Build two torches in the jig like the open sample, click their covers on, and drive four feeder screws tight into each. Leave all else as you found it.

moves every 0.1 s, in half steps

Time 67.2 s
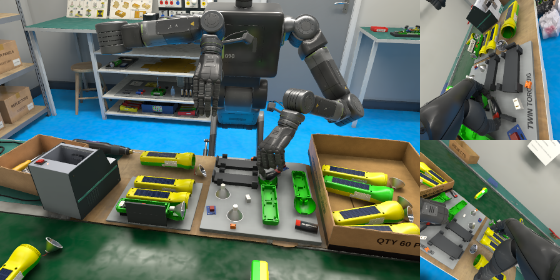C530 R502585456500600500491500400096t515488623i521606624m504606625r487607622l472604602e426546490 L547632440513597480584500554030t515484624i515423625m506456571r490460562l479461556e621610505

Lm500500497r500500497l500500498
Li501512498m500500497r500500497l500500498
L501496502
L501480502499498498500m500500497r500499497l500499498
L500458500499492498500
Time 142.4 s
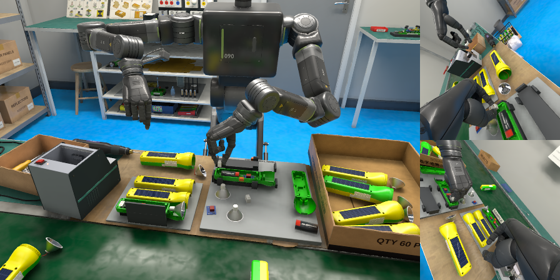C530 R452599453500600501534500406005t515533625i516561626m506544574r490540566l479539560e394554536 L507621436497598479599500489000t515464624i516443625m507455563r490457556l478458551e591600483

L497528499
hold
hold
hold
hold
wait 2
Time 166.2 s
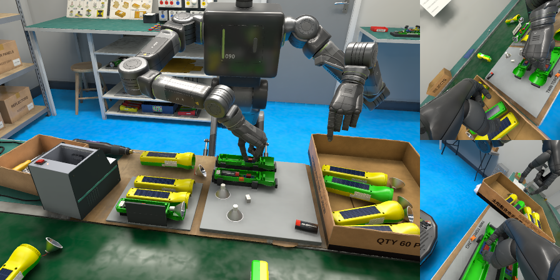C530 R532629452499600505600502492005t516532624i516560626m507545563r490543556l478542550e440575486 L586599442500600500549500587031t515485624i515421625m506457574r490460566l478461560e641596510

hold
hold
Rt499507498i501492498
Rt500503499i501497499
Rt500499500i500501500
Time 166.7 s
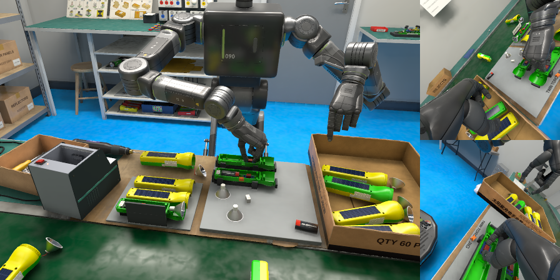C530 R532629452499600505600502492006t516532624i516560626m507545563r490543556l478542550e441575486 L586599442500600500549500587031t515485624i515421625m506457574r490460566l478461560e641596510

hold
Rt500498500i500502500
Rt500497500i500503500
Rt500497500i499504500
Rt500499500i499504500
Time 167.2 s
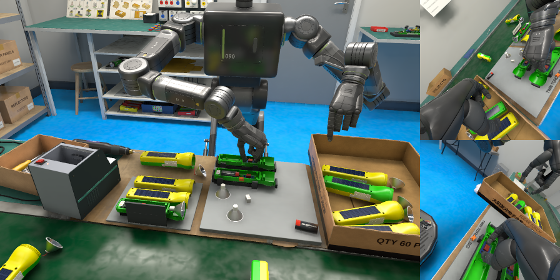C530 R532629452499600505600502492011t516528625i515563626m507545563r490543556l478542550e441575486 L586599442500600500549500587031t515485624i515421625m506457574r490460566l478461560e641596510

hold
R499490503t500501500m500500501r500499501l500500501
R499480503m500499505r500498504l501498504
R498468501t499501500i500499500m500499504l501497504e496478495
R498466501m500499507r500498506l500499503
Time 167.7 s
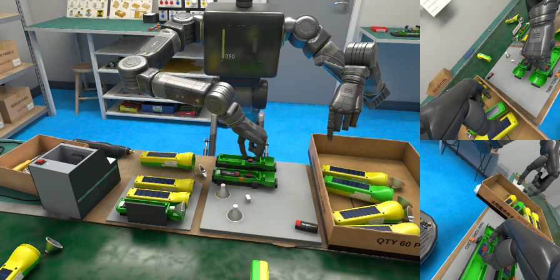C530 R532625452499600505600502492010t516529625i515565626m507544567r490541559l478540554e440573486 L586599442500600500549500587031t515485624i515421625m506457574r490460566l478461560e641596510

R498474501r500500504l500500502
Rm499501504r500500504
Rm499500502r500500502l501500502
Rm500500502r500500502
Rm500500502r500500502l500500502
Rm500500502l500500502
Rr500499501
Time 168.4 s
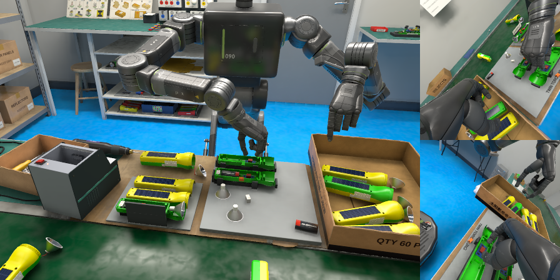C530 R532623452499600505600502492009t515530625i515564626m506544574r490540566l478540559e440571485 L586599442500600500549500587031t515485624i515421625m506457574r490460566l478461560e641596510

hold
Rl501500501
hold
Rl500499501
hold
R500496504t500498500i500501500
R502494514497508499500
R506494528497520499500l501500500
R510506546496540500500e480512514
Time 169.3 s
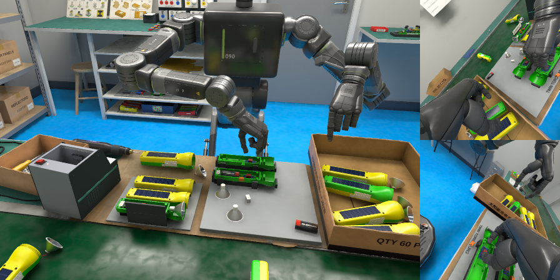C530 R533623456499600504599501483012t515528625i515565626m506544574r490540566l479539560e438571486 L586599442500600500549500587031t515485624i515421625m506457574r490460566l478461560e641596510

R516520552494554501500e486536518
R512528541493546499500
R506528517496526497500
R499518503499510498500
R498508501500504500500
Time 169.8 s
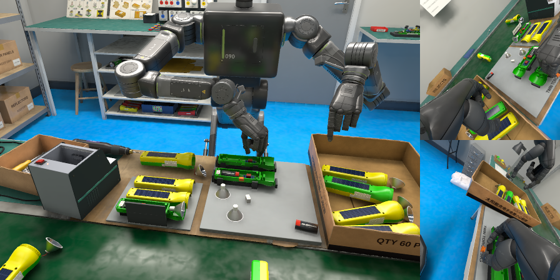C530 R535629462501600501590500457012t515528625i515565626m506544574r490540566l479539560e436578489 L586599442500600500549500587031t515485624i515421625m506457574r490460566l478461560e641596510

R498498501
hold
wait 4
R499500503
R499506503500498500500
R499510503
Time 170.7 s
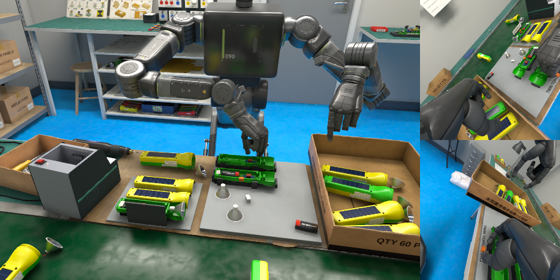C530 R535630462500600500591500458012t515528625i515565626m506544574r490540566l479539560e437578489 L586599442500600500549500587031t515485624i515421625m506457574r490460566l478461560e641596510

R499510503498498501500
R499510503498498501500
R500510504
R499508503
R499506503
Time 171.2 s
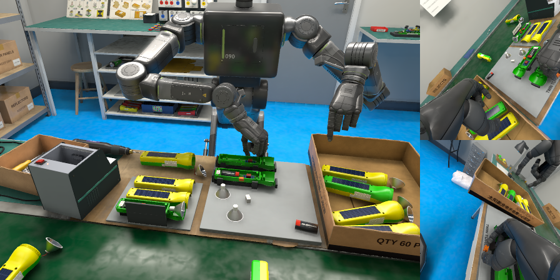C530 R536633462500600500591500459012t515528625i515565626m506544574r490540566l479539560e437580490 L586599442500600500549500587031t515485624i515421625m506457574r490460566l478461560e641596510

R498504501
R498504501
R498504501
hold
R498498501
Ri500502500
Ri499502499
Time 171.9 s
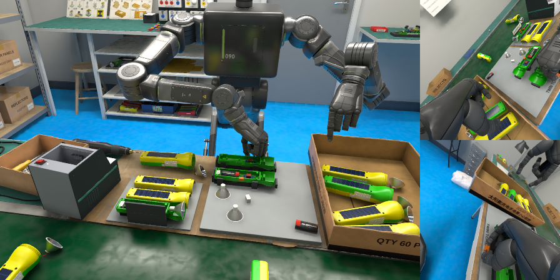C530 R536633462500600500591500459012t515528625i516565626m506544574r490540566l479539560e437580490 L586599442500600500549500587031t515485624i515421625m506457574r490460566l478461560e641596510

hold
hold
Ri500500501
Rt500506500i500497501
Ri501496500
Ri501493500
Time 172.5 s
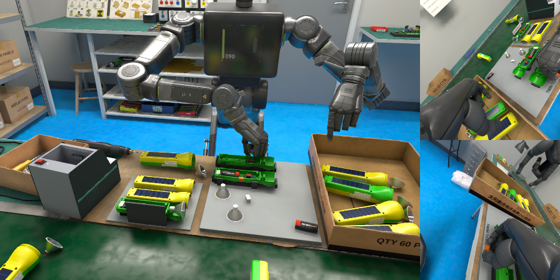C530 R536633462500600500591500459007t515532625i515564626m506544574r490540566l479539560e437580490 L586599442500600500549500587031t515485624i515421625m506457574r490460566l478461560e641596510

Rt500505500i501494500
Rt500505500i500494500
Rt500503500
Rt500502499i500495498m500500499r500500499l500500499
Ri501495498m500500498r500501498l500500498
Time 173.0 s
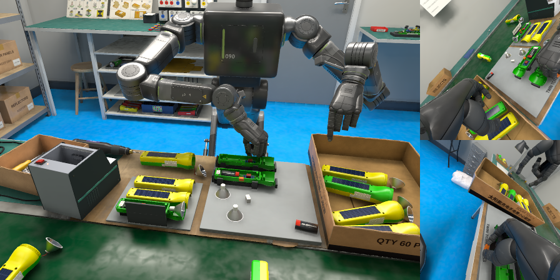C530 R536633462500600500591500459003t515534625i515560626m506544574r490540566l479539560e437580490 L586599442500600500549500587031t515485624i515421625m506457574r490460566l478461560e641596510

hold
R499498503i500497499m500500498r500501498
hold
hold
R499478503
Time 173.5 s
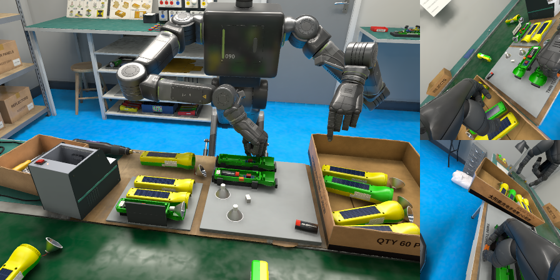C530 R536633462500600500591500459003t515534625i516559626m506544571r490541563l479539558e437580490 L586599442500600500549500587031t515485624i515421625m506457574r490460566l478461560e641596510

R503456501500502500500
R526434494500510500500
R552430489500516500500
R581450480500522500500
R595482477500524500500
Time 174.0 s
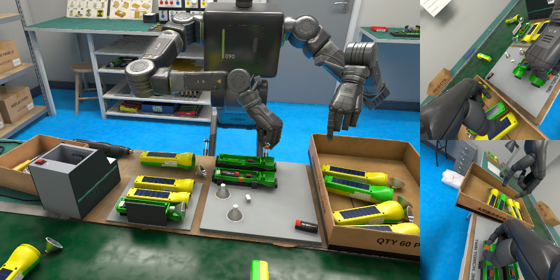C530 R548620459500600500585501448003t515533625i516559626m506544571r490541563l479539558e446576484 L586599442500600500549500587031t515485624i515421625m506457574r490460566l478461560e641596510

R588520481500522500500
R564544486500518500500e572522493
R534552493
R513544499497504499500
R499526503497502499500
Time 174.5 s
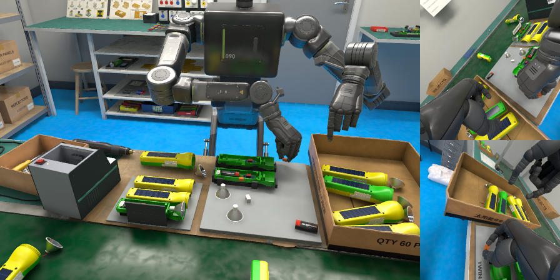C530 R560630456499600500579501439003t515533625i516559626m506544571r490541563l479539558e462581482 L586599442500600500549500587031t515485624i515421625m506457574r490460566l478461560e641596510

R496508502
hold
hold
hold
R499504503
R501510502
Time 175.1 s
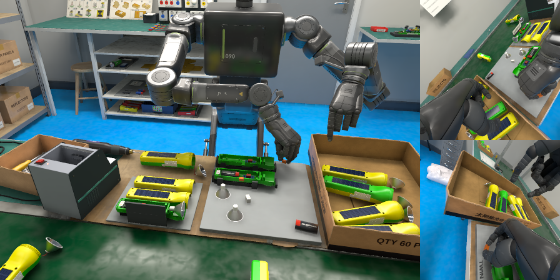C530 R560632456500600500579500439003t515533625i516559626m506544571r490541563l479539558e462582483 L586599442500600500549500587031t515485624i515421625m506457574r490460566l478461560e641596510

R500512500
R498508501
R498504501
hold
hold
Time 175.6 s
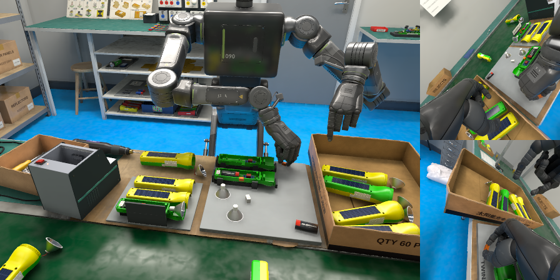C530 R560634456500600500579500439003t515533625i516559625m506544571r490541563l479539558e462583483 L586599442500600500549500587031t515485624i515421625m506457574r490460566l478461560e641596510

hold
Rt500502500i500499500
Rt500501500i500500501
Rt500499500i500501500
Rt500498500i500502500
Rt500497499i500503499
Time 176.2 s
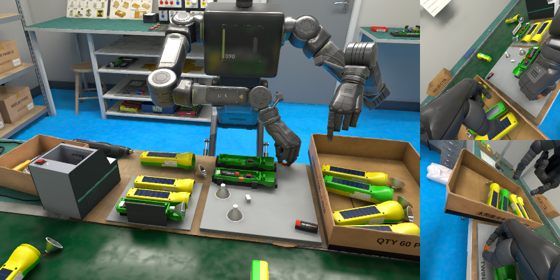C530 R560633456500600500579500439005t515532625i516560626m506544571r490541563l479539558e462583483 L586599442500600500549500587031t515485624i515421625m506457574r490460566l478461560e641596510

Rt500497500i499504500
Rt500496500i499505500m500500501r500500501l500500501
Rt500498500m500500502r500500502
Ri499504500l500500501
Ri500502500m500500502
R499494503r500499501l500500501
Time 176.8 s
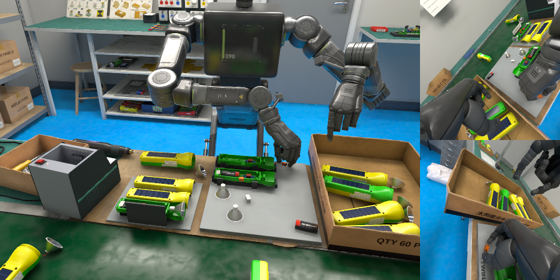C530 R560634456500600500579500439011t515528625i515565625m506544574r490541565l478539559e462583483 L586599442500600500549500587031t515485624i515421625m506457574r490460566l478461560e641596510

R499488503
R499480503i500499500
R498472501
R498474501l501500500
hold
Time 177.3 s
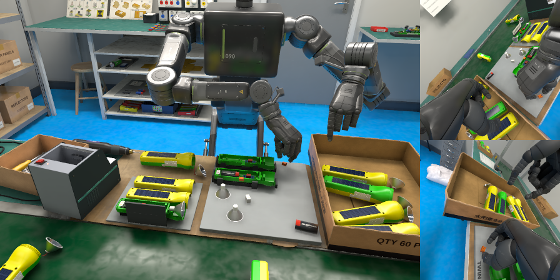C530 R560629456499600500579500439011t515528625i515564625m506544574r490540566l479539560e462581482 L586599442500600500549500587031t515485624i515421625m506457574r490460566l478461560e641596510

hold
hold
R498494501500516500500t501501500 L511486506
R498492501500534500500t501503499i500498499m500500499r500500499l500500499 L531474510
R499492503500562500500t500502500i500499500m500499500r500501500l500501500 L566468518
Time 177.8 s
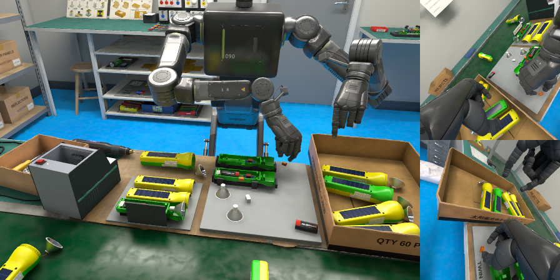C530 R560628456500600500568501427009t515530624i515563625m506544574r490540565l479539559e463582482 L591596443500600500550500587031t515485624i515421625m506457574r490460566l478461560e642595511

R499494503500584500500t500502500i500498500m500500499r500500499l500500499e553520504 L595470524
R500496504500596500500m500500498r500500499l500500499 L610468528
R499496503498600501500t500499500i499500500m500500501r500500501l500500501e582506501 L609468526e539476559
R498498501498602501500t500499500i500501500m500500501r500500501l500500501e588488499 L584474520
R497496499498600501500e590474500 L556482516
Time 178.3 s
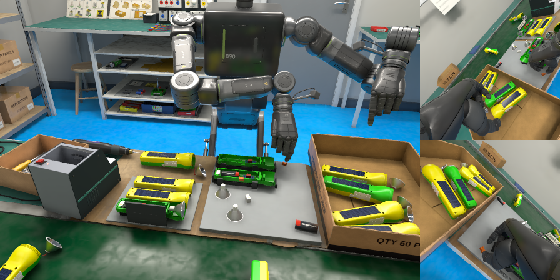C530 R560628456501600500491501400008t515530624i515563625m507543574r490540566l478539560e480585483 L616590449500600499550501587031t515485624i515421625m506457574r490460566l478461560e653589524

R496498502498592501500e587470501 L527490510
R496496502499582503500e577468504
R496502502501560502500e557476504 L498498501
R498506501500540500500
R496506502500520500500
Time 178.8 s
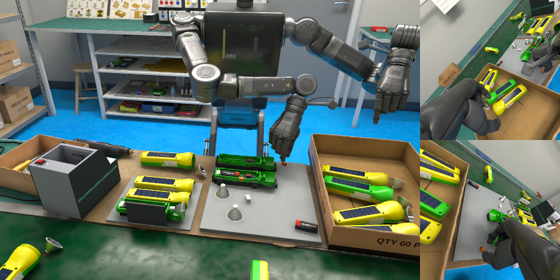C530 R559629456500600500440500420008t515530624i516563625m507544574r490540566l478539560e495579484 L618589449500600500550500587031t515485624i515421625m506457574r490460566l478461560e654588526

R498502501
hold
hold
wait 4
R499500503
R497504504500496500500
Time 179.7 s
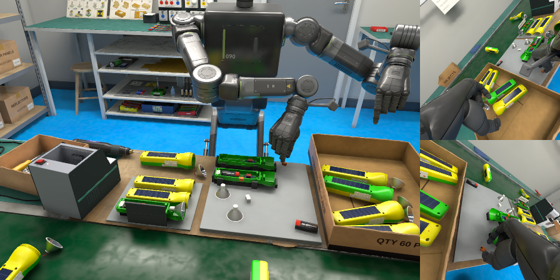C530 R560629456500600500439500421008t515530624i516563625m507544574r490540566l478539560e496580484 L618589449500600500549500587031t515485624i515421625m506457574r490460566l478461560e654588526

R497508504500494500500
R499510503500494500500
R499510503
R498510501
R498508501
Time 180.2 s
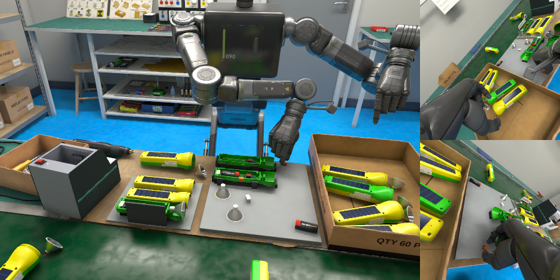C530 R560632456500600500442500419008t515530624i516563625m507544574r490540566l478539560e496581485 L618589449500600500549500587031t515485624i515421625m506457574r490460566l478461560e654588526

R498506501
R499504503
R498504501
R498504501
hold
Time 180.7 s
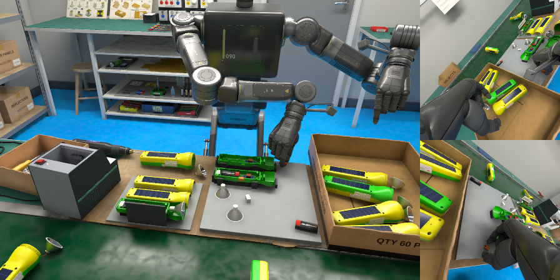C530 R560634456500600500442500419008t515530624i516563625m507544574r490540566l478539560e496582485 L618589449500600500549500587031t515485624i515421625m506457574r490460566l478461560e654588526

R498498501
hold
hold
R499498503i499500500
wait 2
Rt500502500i500499500
Rt500505500i501496500
hold
Rt500504500i501495500
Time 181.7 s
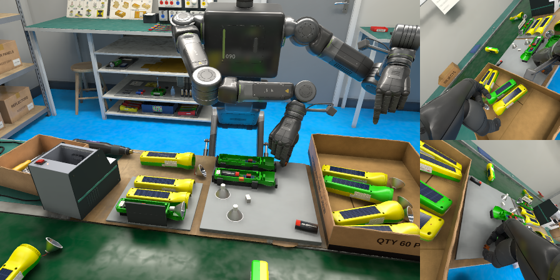C530 R560634456500600500442500419003t515534624i516561625m507544574r490540566l478539560e496582485 L618589449500600500549500587031t515485624i515421625m506457574r490460566l478461560e654588526

Rt500504500i500495500
Rt500504500i500495500
Rt500504500i501494500
Rt500501500i501496499
R497500504t500502499i501495498m500500499r500500499l501500499
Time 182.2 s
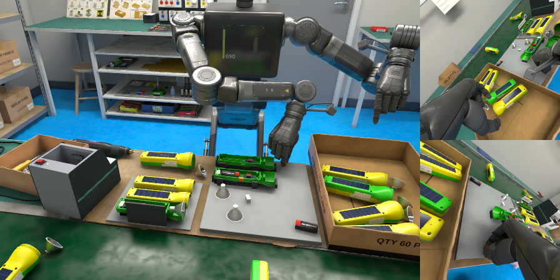C530 R560633456500600500442500419000t515537625i516558626m507544574r490540566l478539560e496582485 L618589449500600500549500587031t515485624i515421625m506457574r490460566l478461560e654588526

Ri500496498m500500498r500500498l501500498
Ri500497499
Rm500500498r500500498
hold
hold
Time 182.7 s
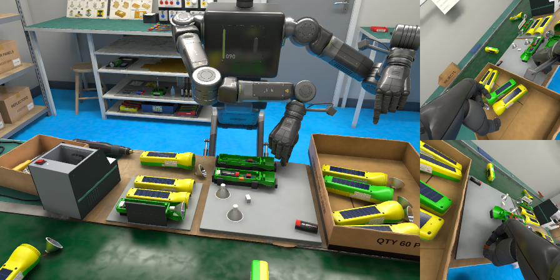C530 R560634456500600500442500419000t515536624i516557626m507544571r490540563l479539558e496582485 L618589449500600500549500587031t515485624i515421625m506457574r490460566l478461560e654588526

R496476502500498500500
R491454500501494502500
R463434491504480509500e465450472
R430432482508466516500e431428462
R400450476510456522500e403432464
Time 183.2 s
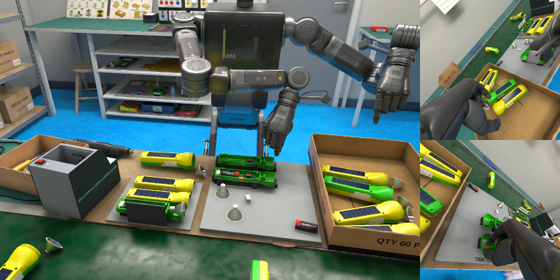C530 R550621454492600503456499410000t515536624i516557626m507544571r490540563l479539558e488573480 L618589449500600500549500587031t515485624i515421625m506457574r490460566l478461560e654588526

R389476475511452524500e394452477
R390498477508456523500e397470488
R405508481507464519500e411478498
R435522489503478512500
R466528494501490506500
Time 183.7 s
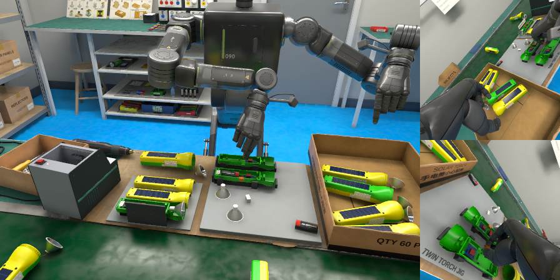C530 R527623449475597504485500401000t515536624i516557626m507544571r490540563l479539558e464565477 L618589449500600500549500587031t515485624i515421625m506457574r490460566l478461560e654588526

R488522499499496503500
hold
hold
hold
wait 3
R499498503500504500500
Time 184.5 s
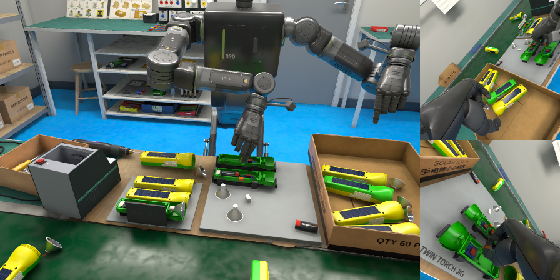C530 R526625448474597503486500401000t515536624i516557626m507544571r490540563l479539558e463567478 L618589449500600500549500587031t515485624i515421625m506457574r490460566l478461560e654588526

R501500502496510500500
R501504502496512500500
R499508503
R498506501499502498500
R500502500499500494500
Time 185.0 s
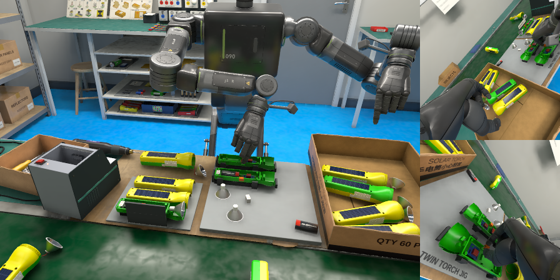C530 R526627448475597503480498402000t515536624i516557626m507544571r490540563l479539558e465568478 L618589449500600500549500587031t515485624i515421625m506457574r490460566l478461560e654588526

R498498501497500484500
R493498503495500469500
R488500503495500465500
R488504503497500470500
R493506503498500481500e469508510
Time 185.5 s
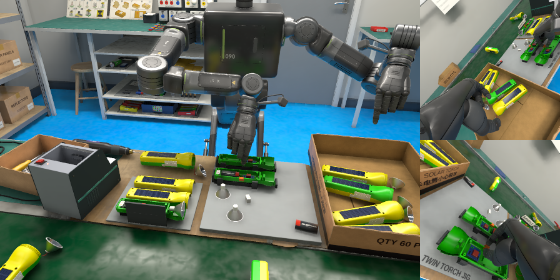C530 R526627448496600500480499402000t515536624i516557626m507544571r490540563l479539558e454572481 L618589449500600500549500587031t515485624i515421625m506457574r490460566l478461560e654588526

R497508504
hold
R498502501
hold
hold
